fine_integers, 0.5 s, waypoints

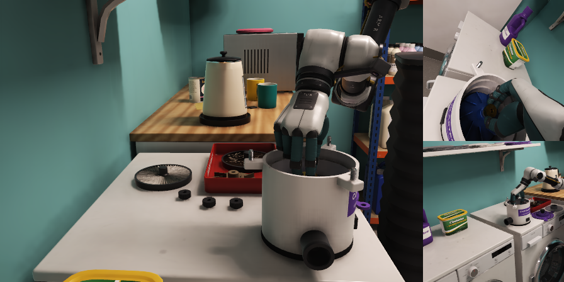R 532 -330 121, 0 0 -100, 99 -17 0, 21, tips 15 29 124, 24 64 125, 6 64 125, -10 41 56, -22 41 52. Base. Camera 1133 -267 354, -89 -35 -28, -36 93 -3
53204,-32981,12085,-23955,-20272,-38,2065,1486,2860,12414,2436,6433,12537,649,6416,12499,-973,4144,5643,-2165,4077,5161,0,0,0

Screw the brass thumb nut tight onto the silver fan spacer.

53292,-32938,12140,-31198,-3618,3,569,1790,4232,12014,2284,5738,12302,619,5802,12302,-1073,4344,5543,-2165,4177,5060,93,15,4
